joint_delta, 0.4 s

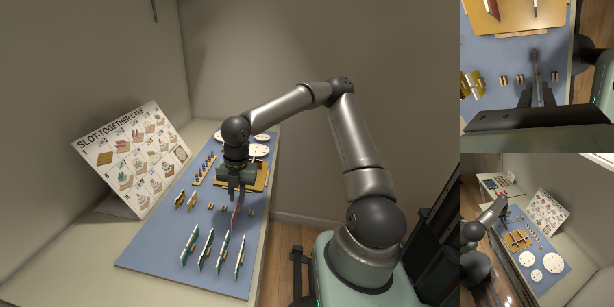R joints 83 57 104 128 -55 80 -42, 384 -66 72, 0 0 -100, -100 2 0, 20. Torso joints 421. Base. Camera 275 419 518, 22 -84 -50, -97 -23 -3

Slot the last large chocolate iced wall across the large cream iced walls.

R495507471518476476509500
